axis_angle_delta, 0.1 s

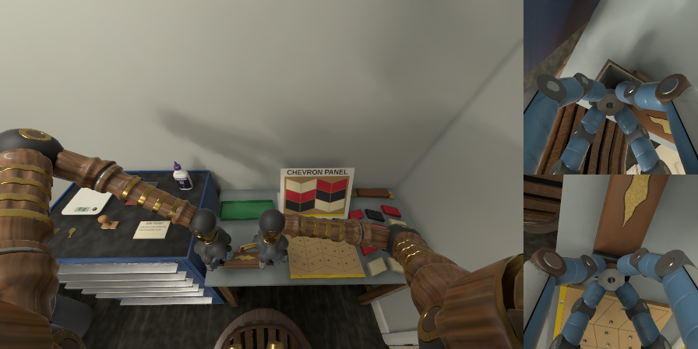R 393 -52 92, 0 -1 -100, 85 -53 1, 24, tips 0 -21 179, 22 1 179, -1 22 178, -21 0 179. L 402 158 92, -1 -1 -100, 97 -26 0, 23, tips 0 21 178, 22 0 178, 1 -21 178, -21 -1 178. Base. Camera 116 -4 886, 68 -4 -73, -6 -100 0

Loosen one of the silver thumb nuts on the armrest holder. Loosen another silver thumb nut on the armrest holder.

right position: 0.0 0.0 -0.1; rotation: 0.02 0.02 1.00 27.0; gripper: 0.9; thumb: 0.0 1.4 -0.7; index: -2.0 -0.2 -1.1; middle: 0.1 -1.8 -1.0; ring: 1.9 -0.1 -1.0
left position: 0.0 0.0 0.0; rotation: 0.02 0.00 1.00 26.5; gripper: 0.7; thumb: 0.0 -1.2 -0.6; index: -1.7 -0.1 -0.9; middle: -0.1 1.8 -1.0; ring: 1.6 0.1 -0.9
base: 0.0 0.0 0.0
